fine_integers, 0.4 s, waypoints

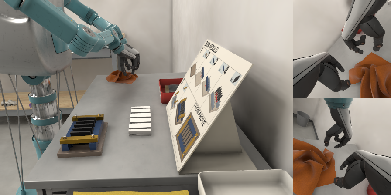R 414 138 55, 0 0 -100, 84 54 0, 17, tips 15 25 124, 16 69 125, 6 43 74. L 429 248 55, 0 0 -100, -97 24 0, 17, tips 15 -25 124, 16 -69 125, 6 -43 74. Base. Camera 508 -1170 383, 0 94 -34, 100 -1 -3
41448,13821,5529,-15008,-27563,33,1651,1497,2464,12422,1554,6899,12547,634,4331,7430,42889,24776,5521,19412,-24677,-41,1679,1537,-2453,12377,1581,-6924,12484,632,-4339,7376,0,0,0

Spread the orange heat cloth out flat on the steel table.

41190,14131,3296,-15439,-27403,15,1638,1516,2520,12437,1547,6863,12540,629,4340,7470,42934,24257,3268,20506,-23754,-41,1200,1538,-2886,12346,1581,-6447,12407,601,-4335,7319,10,-1,0
